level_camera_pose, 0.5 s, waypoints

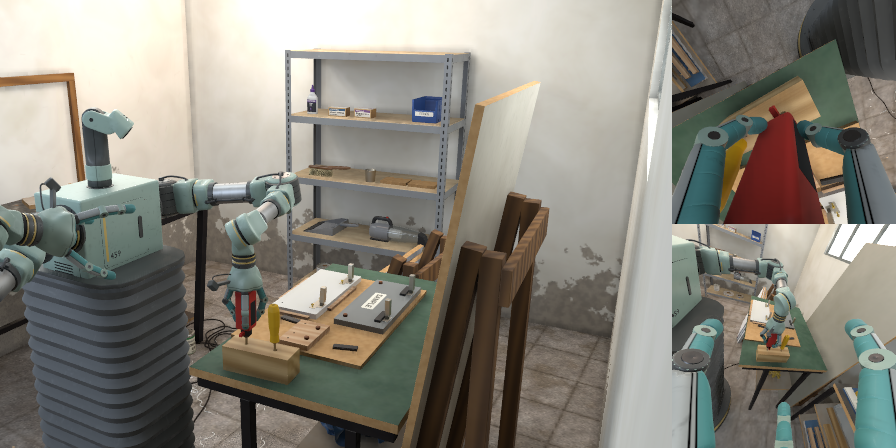R -454 397 1212, 61 29 74, 73 17 -67, 142, tips 0 -82 147, 71 41 147, -71 41 147. L -226 718 1499, 0 100 0, -92 0 38, 40, tips 0 24 145, 27 -15 146, -25 -14 146. Base. Camera 859, 0 29 96, 100 -1 0
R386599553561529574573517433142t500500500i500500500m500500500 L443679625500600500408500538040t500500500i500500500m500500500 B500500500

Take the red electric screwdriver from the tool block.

L443671625500600500408500538024t500477489i469517482m531517481
